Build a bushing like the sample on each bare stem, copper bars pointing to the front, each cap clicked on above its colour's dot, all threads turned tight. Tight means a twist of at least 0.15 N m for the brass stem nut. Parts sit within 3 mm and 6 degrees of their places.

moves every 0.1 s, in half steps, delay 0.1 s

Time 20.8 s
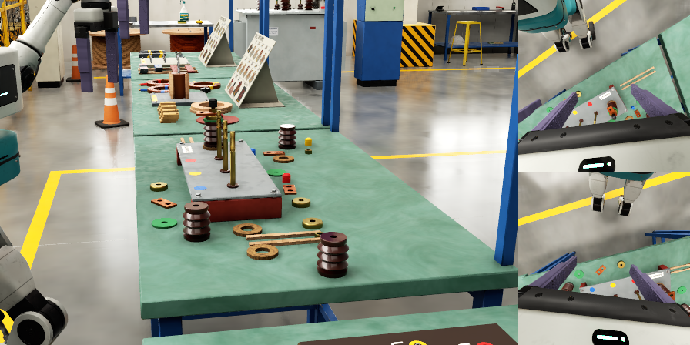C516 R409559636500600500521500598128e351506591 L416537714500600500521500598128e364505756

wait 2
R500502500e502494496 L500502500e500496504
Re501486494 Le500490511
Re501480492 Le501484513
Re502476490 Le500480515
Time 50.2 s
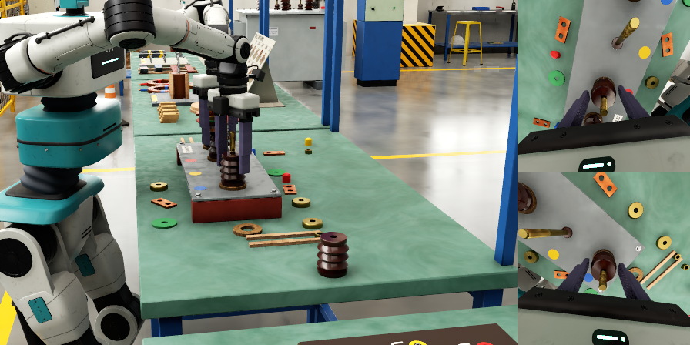C516 R485602619499600500565500424069e440515561 L474599679500600500419500442069e463522753

R482446490 L510402511500490500500
R467454481 L524412519502488501500
R450484470e462480462 L553446529502488501500e487482510
R436518461500500500500 L582482538500488500500e493500510
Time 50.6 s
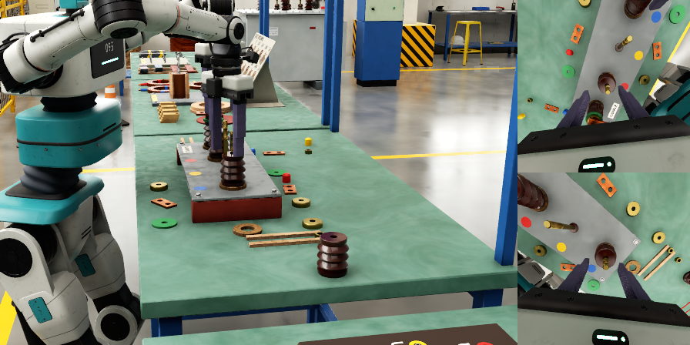C516 R481592617500600500565500424069e436511558 L477580681500600500423500436069e460516754

R428548456 L598520540500486500500e505518504
R421566451 L602552537502484501500
R417574449 L591578531503484499500
R420576452 L577596523501484498500
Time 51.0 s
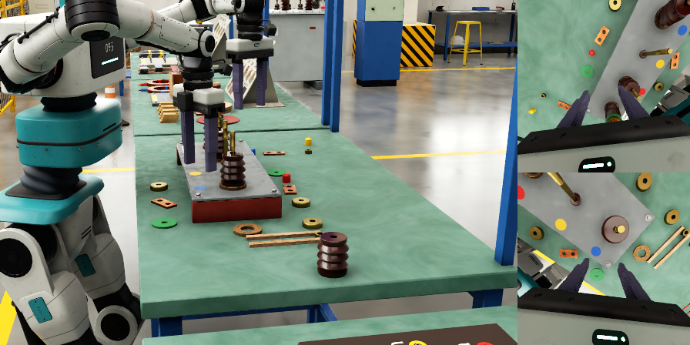C516 R463603606501600500565500424069e424515542 L499585690499600500431499427069e462521755

R432568462 L560608517499484497500
R447556471 L543614512501486498500
R469542482 L525604507501488498500
R484528491 L513586501499492497500e507528494
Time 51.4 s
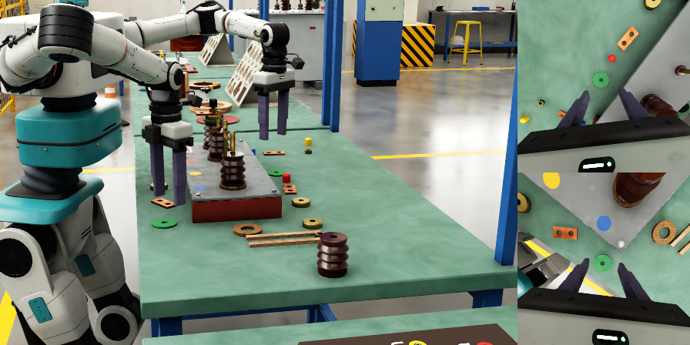C516 R449617598500600500565500424069e418522534 L511608694498600500440499420069e465532752

R494514498e504500502 L506560501499496497500e504518495
L503534499501496498500
L501516498
L498506499
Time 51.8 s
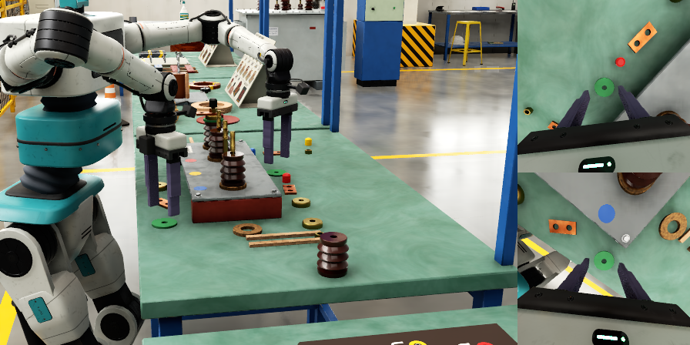C516 R448620597500600500565500424069e418522535 L512619694499600500444500417069e466535751

hold
hold
R501512498 L501512498
R501526498e507526499 L501526498
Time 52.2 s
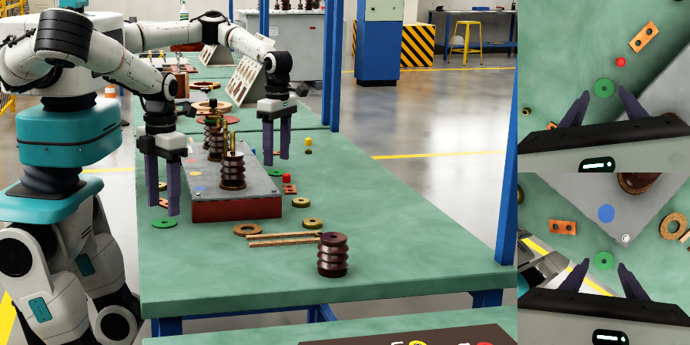C516 R448620597500600500565500424069e419522535 L512620694500600500443500418069e466536751

R500532500e508536497 L501534498
R501532498e507528499 L501532498
R501522498e504516500 L500522500
R500512500500500500477 L500512500498500499477
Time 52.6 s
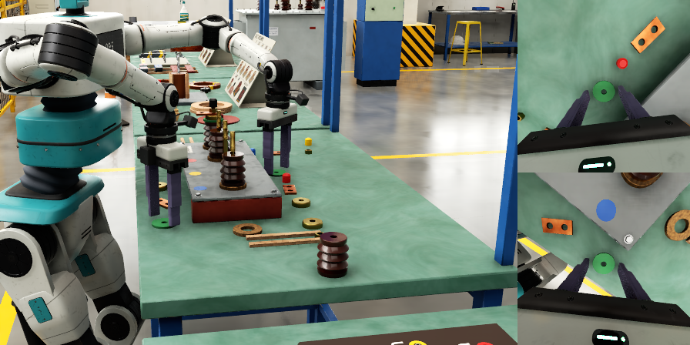C516 R448626597500600500565500424069e420528534 L512626694499600500443500418069e467538750

hold
L500502500
hold
hold
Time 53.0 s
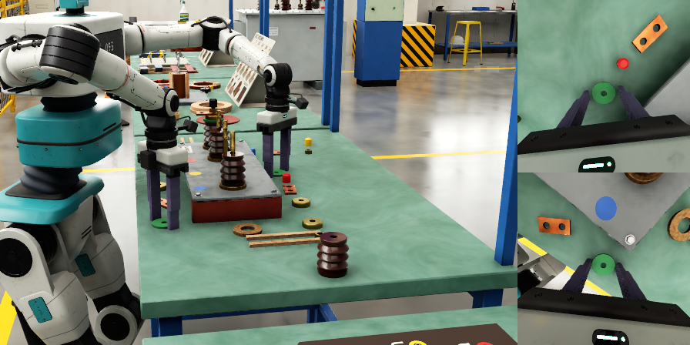C516 R448628597500600500565500424053e421529534 L512628694500600500443500418069e467539750

hold
R500498500 L500498500
R502486501500500500504 L500486500
R503468503 L498470499500500500504
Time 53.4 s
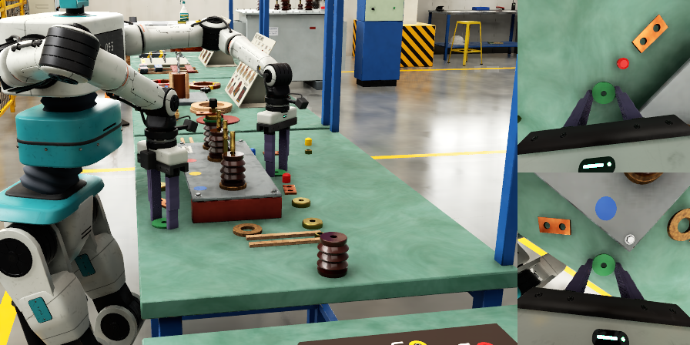C516 R448626597500600500565500424053e420528534 L512627694500600500443500418053e467538751

R514442508 L492442499500504500500
R524418515500502500500 L484418497502508501500
R538406523500504500500 L472402494502512501500
R551404529500506500500e520448535 L457398493500516500500
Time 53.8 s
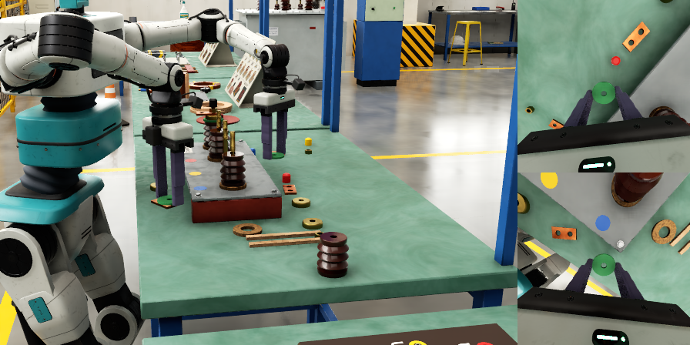C516 R452612599500600500564500423053e419523535 L509613693500600500440500420053e466534752

R561404535499506502500 L446400490500518500500
R566408539500506500500 L436406487501518503500e481454514
R568416540500506500500 L428412484501518503500e481454509
R568422540 L422416484501518503500
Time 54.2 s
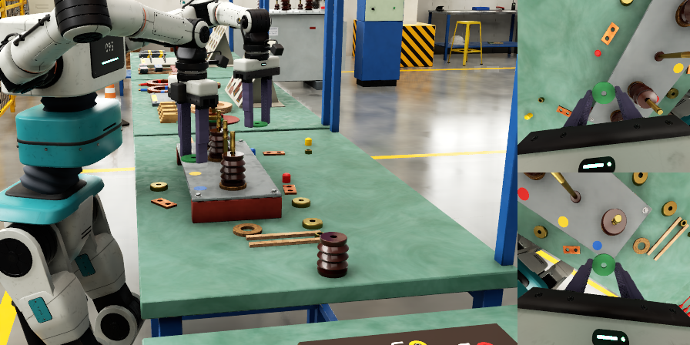C516 R468589609499600500560501420053e427511547 L495588690501600500428501430053e460521757

R559432534499504497500 L418426484501518503500
R545446526 L416440483501516503500
R528462516501502498500 L420464483501512503500
R514476508 L432484486499510502500
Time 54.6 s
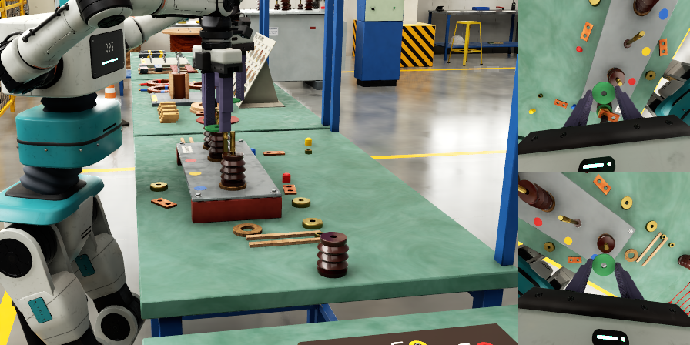C516 R478576615500600500558500419053e432506556 L477575686501600501420501439053e457515758

R508490501 L455498489
L473504493498504504500
R500500500 L486504496
hold
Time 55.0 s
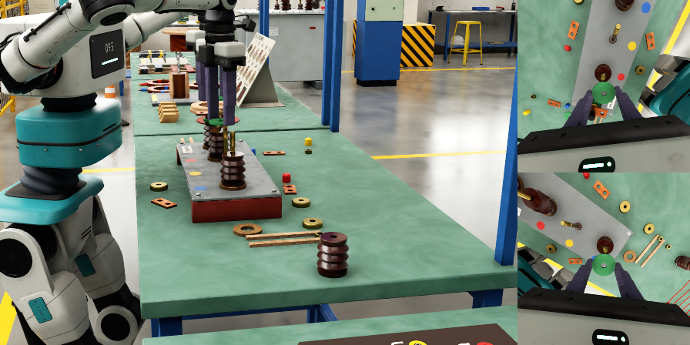C516 R479575615500600500558500419053e432506556 L470575685500600500418500443053e456515759

hold
hold
R512504507 L509504489
R522508514 L516508479e510488476
R526512516 L517512475e514492473
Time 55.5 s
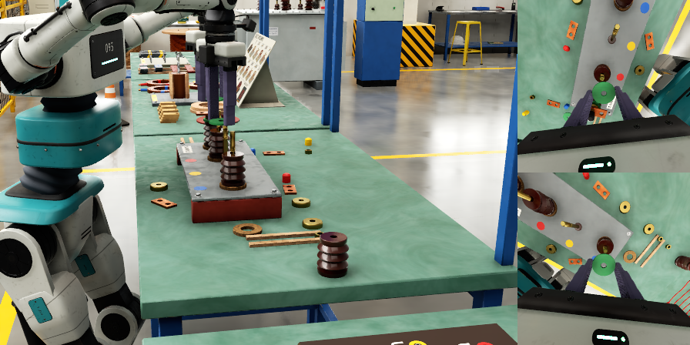C516 R480576616500600500558500419053e434506558 L471576683499600500418499442053e458514756

R522514514 L517512475
R515514511 L512512483
R508514508 L506514492
R503514503 L502514496
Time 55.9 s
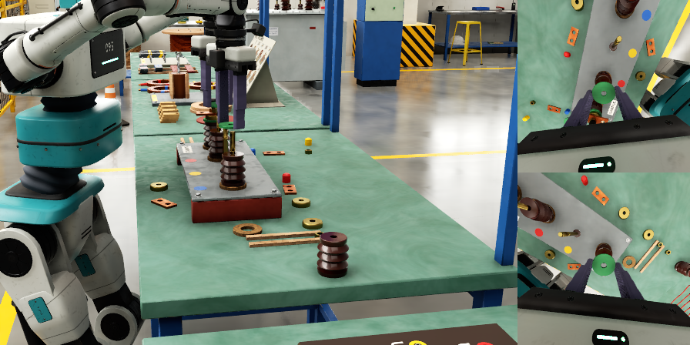C516 R485579619500600500558500419053e437508561 L474579679500600500418500442053e460514753

R502514501 L501514498
R500514500 L501514498
R500514500 L500514500
R500518500 L500518500
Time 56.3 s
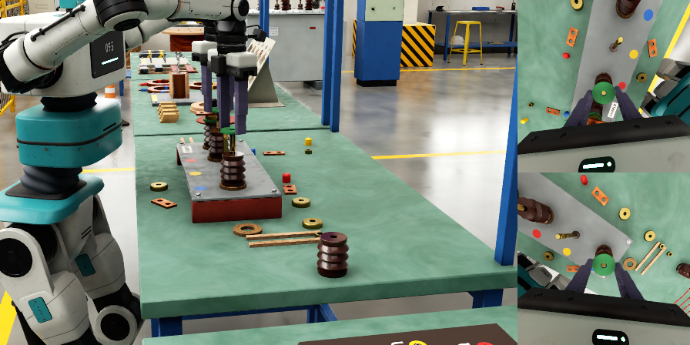C516 R485582620500600500558500419053e437509561 L474582678500600500418500442053e461516753

R500522500 L500522500
R500532500 L500532500
R500540500 L499538502
R500536500 L502536501
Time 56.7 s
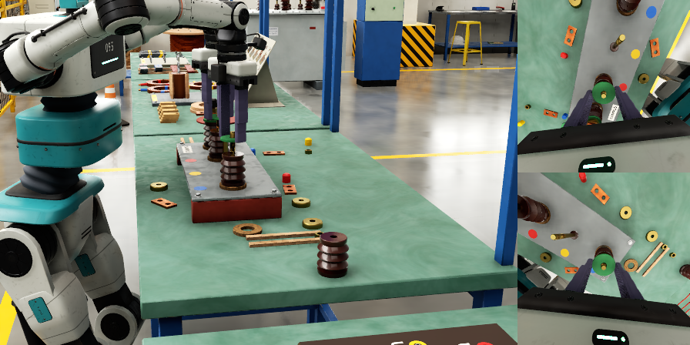C516 R485588620500600500558500419053e439512561 L474588678500600500418500442053e462519753

R500528500 L500528500
R500518500 L498520499
R500510500500500500514 L500512500501500498514
hold
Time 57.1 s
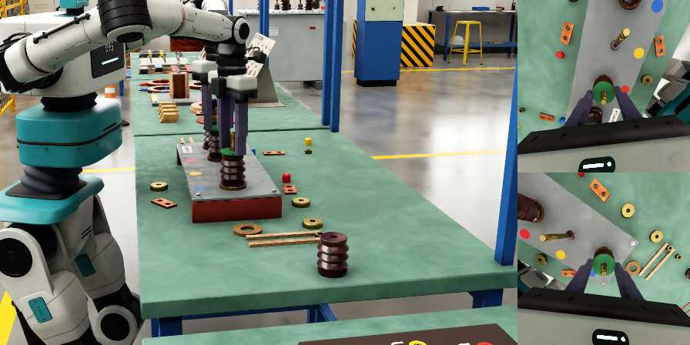C516 R485593620500600500558500419053e440514560 L474594678500600500418500442053e463521753

R500502500
hold
R500498500 L500498500
R500482500e496486505 L500492500
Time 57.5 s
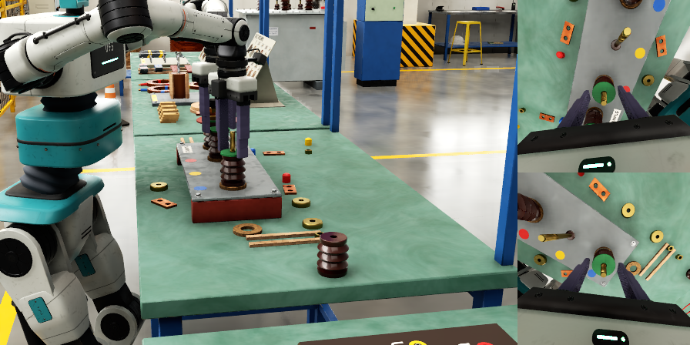C516 R485594620500600500558500419067e440514560 L474594678500600500418500442067e463521753

R503462497 L500482500
R512434492 L498466499500498500500
R526416485501498498500 L494452498e492474499
R547436472502496496500 L485440494500494500500e490464493
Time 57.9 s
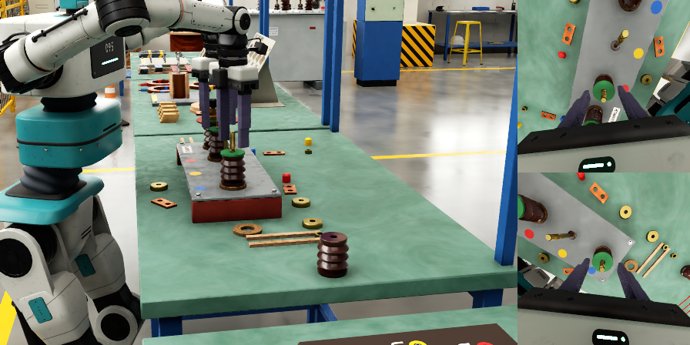C516 R487583618501600500558500419067e437509561 L474588678500600500419500442067e461517752

R564474462503496499495 L473436486500492500500
R581524454503496499500 L454458476499490502500
R589562451502496494491 L436490468499488502491
R587586450502496494500 L424526463502486501500
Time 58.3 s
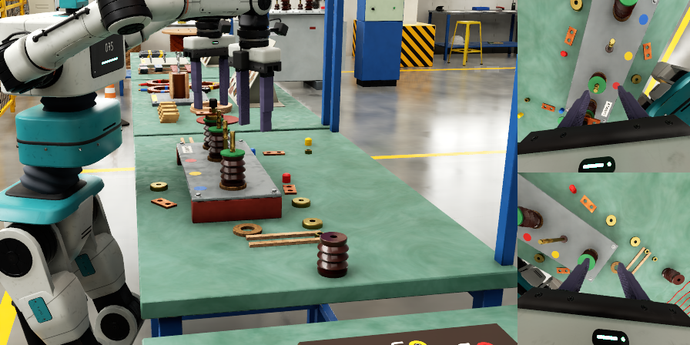C516 R502581610502600503561501421067e442515563 L466578674500600500423500436067e461511749

R582594452502496494500 L417556460502484501500
R578600455503496493500 L421580461499482502500e521500442
R574598460501496492500 L428592465497480501500
R562590468501496494500 L437598469497482501500
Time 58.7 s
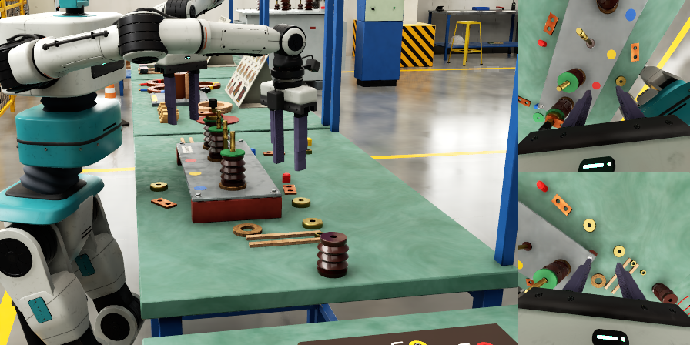C516 R520602600505600506563501422058e448530569 L448591666500600501432501427058e466510735

R545576476 L446598474497484501500
R528556486500498496500 L460588481497486501500
R513536495 L475574487497490501500
R505516498 L485552494498494499500
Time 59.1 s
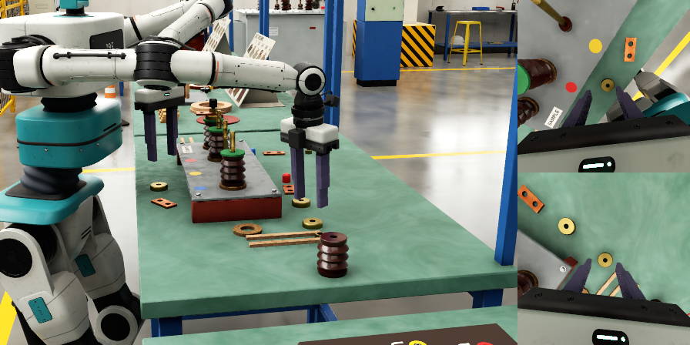C516 R529616595507600507565501424058e451540574 L438612660500600500441500419058e471518721

L494532498500496500500
L498514499
L500504500
R500500500
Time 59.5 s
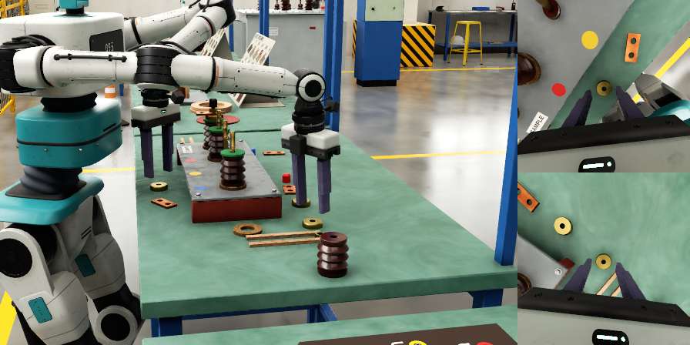C516 R529618595507600506565500424058e451540574 L436618660500600500443500418058e472521719

hold
R500504500 L500502500
R500516500 L500514500e501500494
R500530500 L500528500
